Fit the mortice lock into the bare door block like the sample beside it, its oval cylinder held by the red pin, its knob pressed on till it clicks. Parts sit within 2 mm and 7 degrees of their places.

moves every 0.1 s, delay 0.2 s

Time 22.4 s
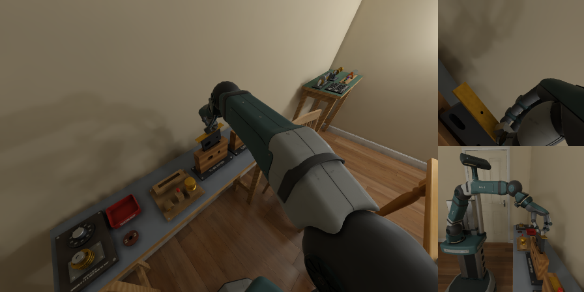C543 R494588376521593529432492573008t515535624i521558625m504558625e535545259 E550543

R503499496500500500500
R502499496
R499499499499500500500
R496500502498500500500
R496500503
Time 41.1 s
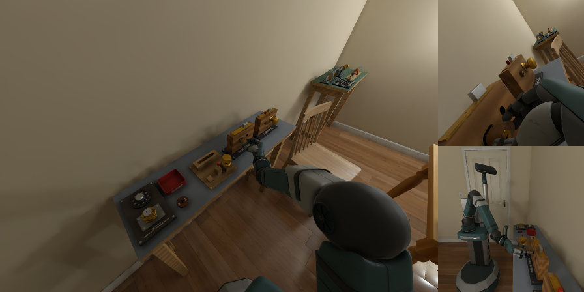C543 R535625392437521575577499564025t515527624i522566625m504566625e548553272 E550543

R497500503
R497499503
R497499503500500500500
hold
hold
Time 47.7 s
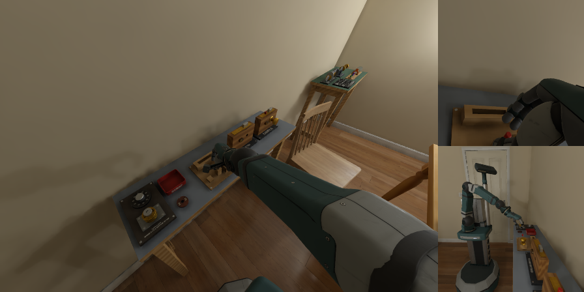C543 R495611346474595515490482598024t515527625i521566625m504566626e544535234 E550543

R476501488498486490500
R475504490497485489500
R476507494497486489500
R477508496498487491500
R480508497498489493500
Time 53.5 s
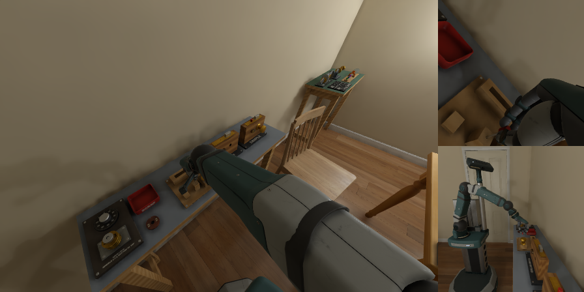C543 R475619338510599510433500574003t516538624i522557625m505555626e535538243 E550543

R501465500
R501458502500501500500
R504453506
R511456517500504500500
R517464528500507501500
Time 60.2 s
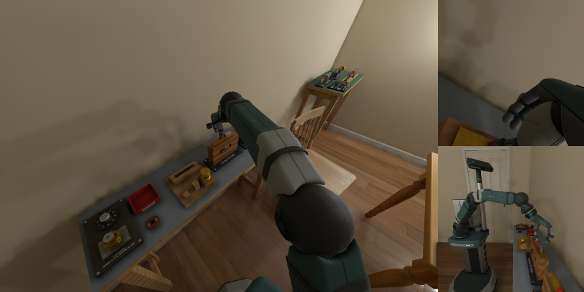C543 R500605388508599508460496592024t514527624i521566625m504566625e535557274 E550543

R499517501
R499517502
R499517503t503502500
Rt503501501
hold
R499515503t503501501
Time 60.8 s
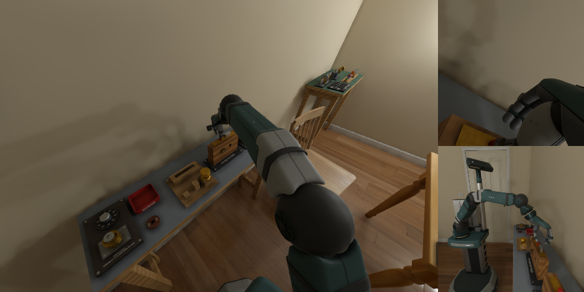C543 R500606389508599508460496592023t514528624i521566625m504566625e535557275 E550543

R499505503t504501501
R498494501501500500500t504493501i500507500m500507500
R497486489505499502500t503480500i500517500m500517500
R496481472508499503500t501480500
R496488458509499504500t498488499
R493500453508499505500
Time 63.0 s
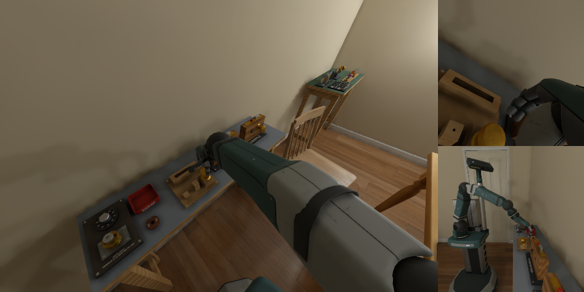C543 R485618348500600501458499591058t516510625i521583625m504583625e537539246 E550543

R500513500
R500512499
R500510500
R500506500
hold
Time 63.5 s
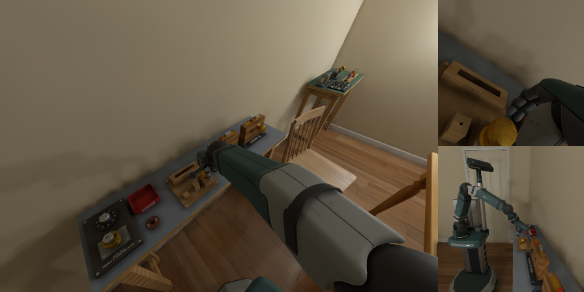C543 R485626347500600500458500591058t516510625i521583625m504583625e536540248 E550543

hold
Rt499504500i500495500m500495500
hold
Rt500504500i500495500m500495500
Rt500504500i500495500m500495500
Rt500504500i500495500m500495500
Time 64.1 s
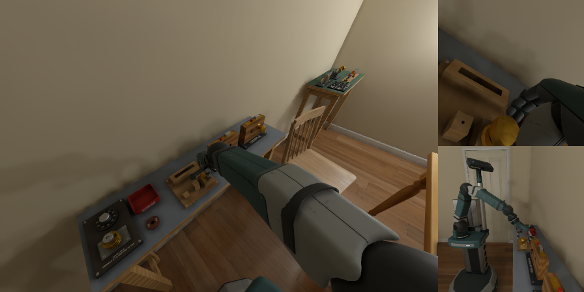C543 R485626348500600500458500591052t515513625i521579625m504580625e536540249 E550543

Rt500504500i500495500m500495500
Rt500504500i500496500m500495500
Rt500505500i500501500m500495500
Rt500501500i501500500m500499500
Rt501512498i500492499m500497499
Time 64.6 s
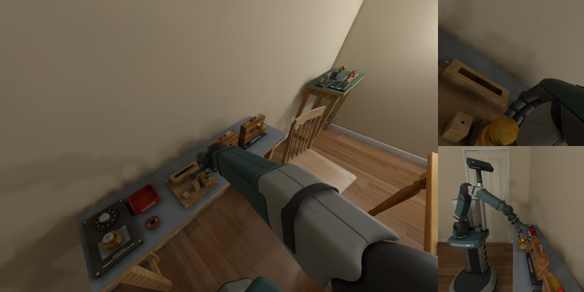C543 R485626348500600500458499591041t515517625i521574625m504573626e536540249 E550543

Rt502524494i500484497m500493497
Rt502528492i499482496m500491497
Rt502529492i499481495m500489497
hold
Rt503529492i499480495m501489497
Rt503530491
Rt503531491
R500498500t503532490i500480494m500489496
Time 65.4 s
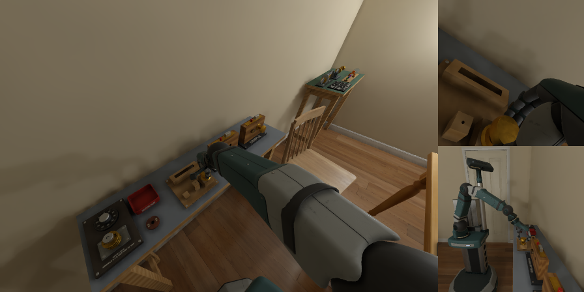C543 R485626348500600500458499591037t515520625i521572625m504571625e536540249 E550543

R500491500i500479494m500488496
R501484500
R502480499500501501500
R503481499500503502500
R507486500500506504500
R511490500500510507500
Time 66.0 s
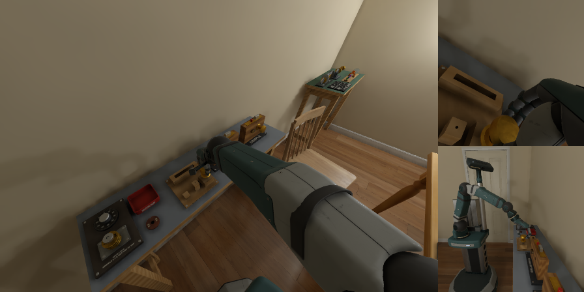C543 R486620347499600501459499591037t515520625i522573625m504571625e537540247 E550543

R515492499500513509500
R517492499501514510500
R517493500501514511500
R516495501501515511500
R515498503502514511500
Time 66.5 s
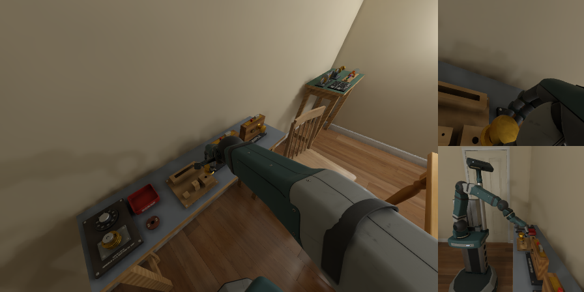C543 R492615347484599503480493598037t515520625i522572625m504571625e540537241 E550543

R515501505502514511500
R515503506502514512500
R514503506503513512500
R514503506503513512500
R514504506503513513500
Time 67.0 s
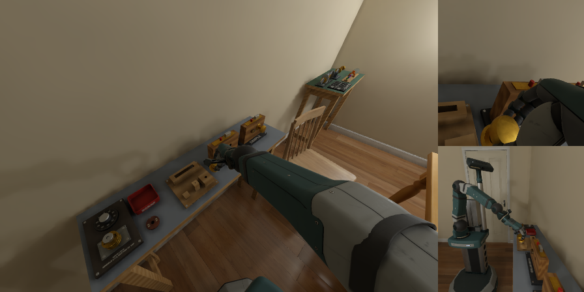C543 R499615350465593513508489599037t515520625i522572625m504571625e544536237 E550543

R514505506503513513500
R515504506503512513500
R514504506503512513500
R514505506503512514500
R514505506503512514500
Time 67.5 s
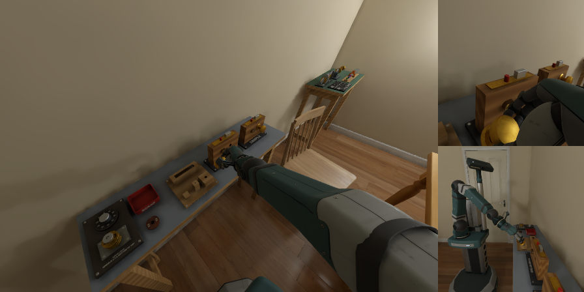C543 R505617354448580529534489593037t515520625i522572625m504571625e545535237 E550543

R514505506503511514500
R514505506503511514500
R514505507504510514500
R514505506504510515500
R514505506504510515500
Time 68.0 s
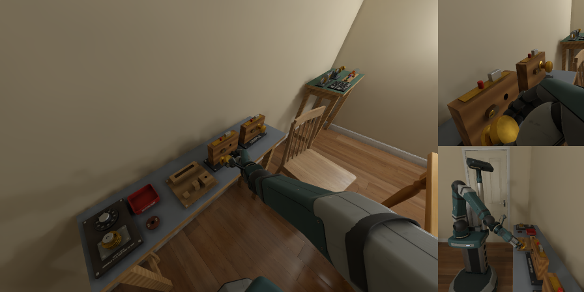C543 R512619358436562545555496584037t515520625i522572625m504571625e546536240 E550543

R513505506504509515500
R513506507504509516500
R514506507504509516500
R514506507505508516500
R513506507505507516500
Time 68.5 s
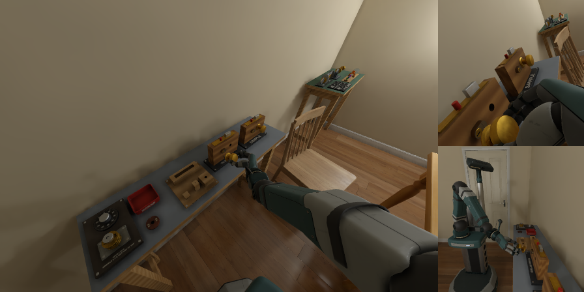C543 R519621362430538561568508573037t515520625i522572625m504571625e546538246 E550543

R513506507505507516500
R513505507505506516500
R512505507504506515500
R510506512504504512500
R507506516503503510500t505532490i498478494m501488496
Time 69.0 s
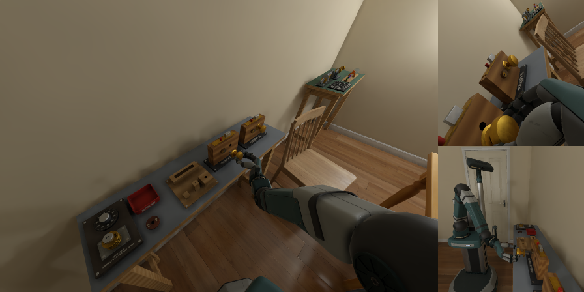C543 R525623366431511572572523565037t514520624i522572625m504571625e546542256 E550543

R504505517502502506500
R501502514
R500501508
hold
hold
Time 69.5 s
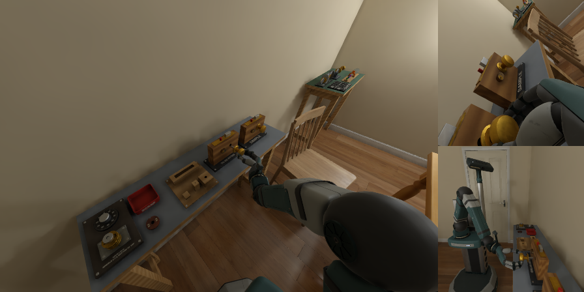C543 R528625374434500575572529563037t516520625i521573625m504571625e546548265 E550543

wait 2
R498499503500500501500
R496498506501500502500
R495499507
R496500506500499501500
R496499505
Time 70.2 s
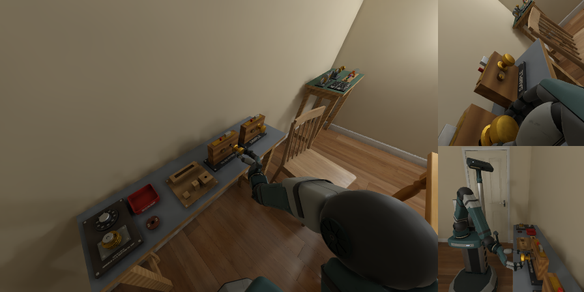C543 R527625376434499575571530564037t516520625i521573625m504571625e545549266 E550543

R496499504
R497500504
R498500504
R497499504t502532490
R496499503500499500500
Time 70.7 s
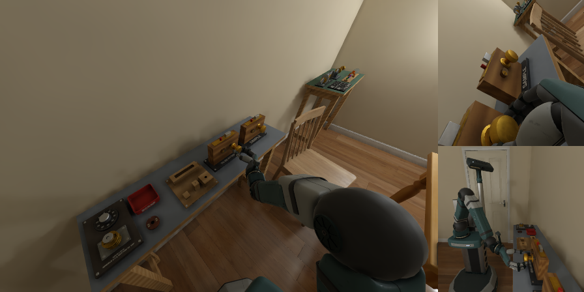C543 R524625379433499574570531564037t516520625i521573625m504571625e545550268 E550543

R496500504
R497500504
R497499504
R497499504
R497500503
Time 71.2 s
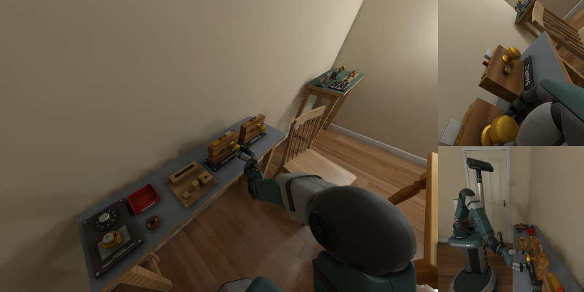C543 R523625381432499573570531565037t515520625i521573625m504571625e544551269 E550543

R497500504500500500500
R496499505
R496499505
hold
hold
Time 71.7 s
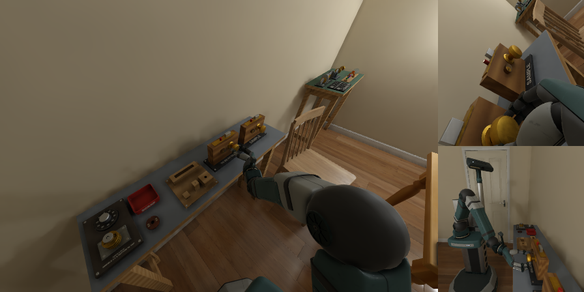C543 R522625382432499573569531565037t514519624i521572625m504571625e543552270 E550543

R498499503
R499499501
R501499499
R502499498
R502499497
R502500496t505533490i499480494m501489497
hold
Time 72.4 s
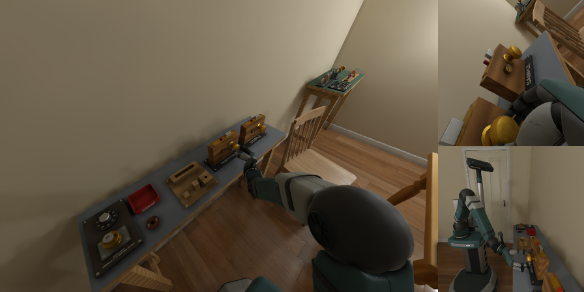C543 R523625381432499573570531565037t514519624i521572625m504571625e544551269 E550543

R502499497500500500500
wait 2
R500499499
R499500501t504526494i499485496m501492498
R499500501t501509499i500495499m500497499
R498499501t500499500i500501500m500501500
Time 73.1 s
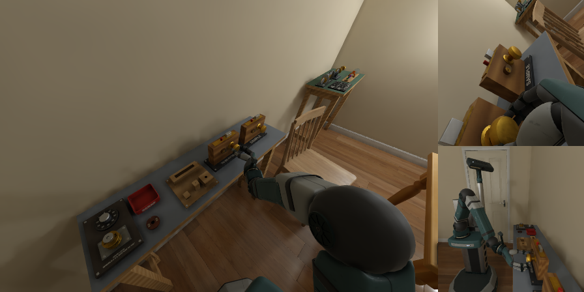C543 R523625381432499573570531565037t514519625i521571625m504570625e544551269 E550543

Rt500497500i500504500m500504500
Rt500496499i500505500m500505500
R500500500500500500500t501492499i500511500m500511500
R499501499t501494500i500508500
Rt501497500i500504500m500506500
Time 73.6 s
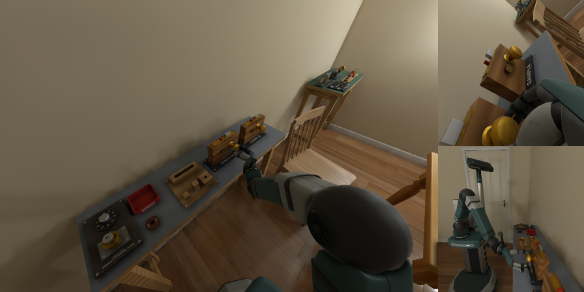C543 R522625382432499573569531565046t514515624i521576625m504575625e544551269 E550543

R501500500t500501500m500501500
Rt500502500
R502500499t500495500i501506500m500506500
R506499492500501500500t500493500i501507500m500507500
R513499485500502499500t500494500
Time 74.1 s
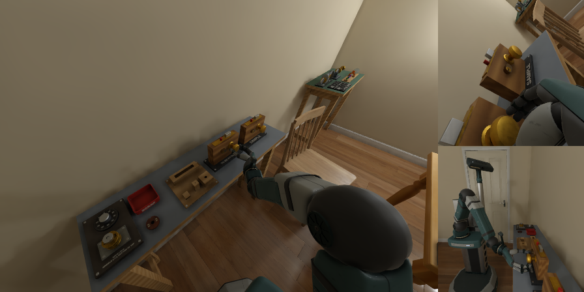C543 R522625382432499573569531565056t515511624i521582625m504582625e544551269 E550543

R519496478500503499500i500503500
R523491475500504499500
R525483473500504500500
R524477472501504500500
R522476475501504500500
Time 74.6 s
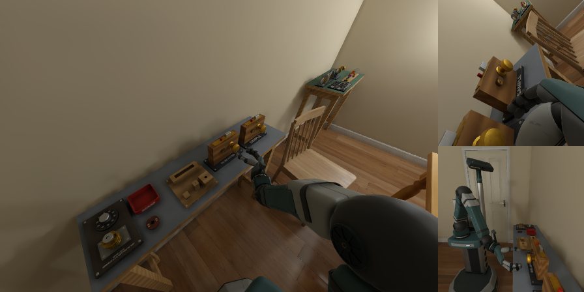C543 R531623372436500576573530562070t515504624i521589625m504589625e547547263 E550543

R518478480500503500500
R514483485499503500500
R511487488500502500500
R506492493
R502498498
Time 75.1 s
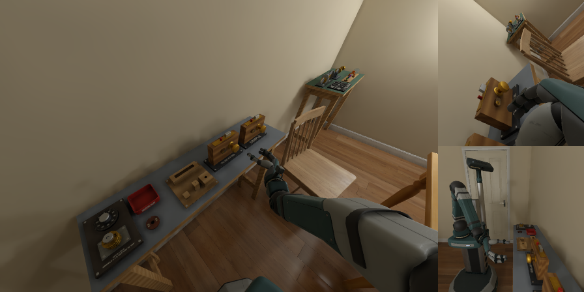C543 R541611360441500580577530557070t515504624i521589625m504589625e550538247 E550543

hold
hold
hold
hold
hold
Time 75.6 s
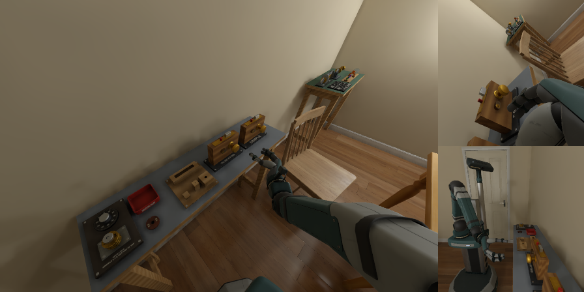C543 R542610359441499581577530556070t515504624i521589625m504589625e550537244 E550543

hold
hold
hold
hold
hold
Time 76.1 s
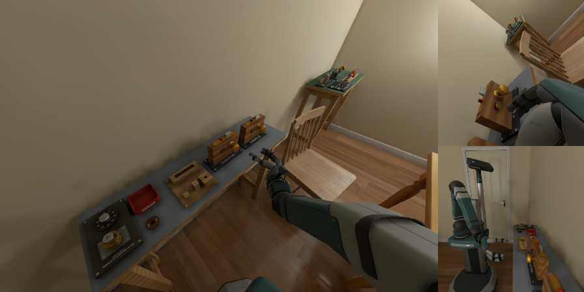C543 R542610359441499581577530556070t515504624i521589625m504589625e550537244 E550543

done
